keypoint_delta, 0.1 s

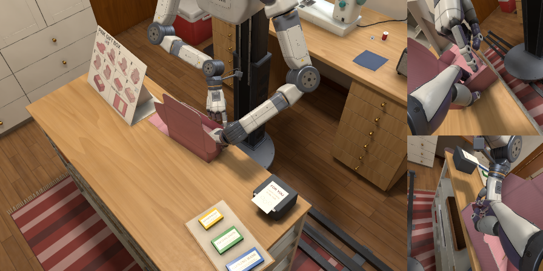R -10 1179 1069, 2 100 -6, 2 -7 -100, 0, tips 33 78 95, 31 119 117, 5 41 64, -10 38 59, -22 37 55. L -16 1228 957, -1 100 -1, 64 -1 -77, 3, tips 15 -39 123, 21 -59 124, 6 -57 124, -13 -55 121, -28 -58 109. Base. Camera 2092, -6 77 64, 100 7 0

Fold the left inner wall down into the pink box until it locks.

R498513493494499521494503521t500501500i495480508m500500500r500500500l500500500 L500498499496500505502500498t500475489i500515493m499512493r500503499l500500500 B500500500
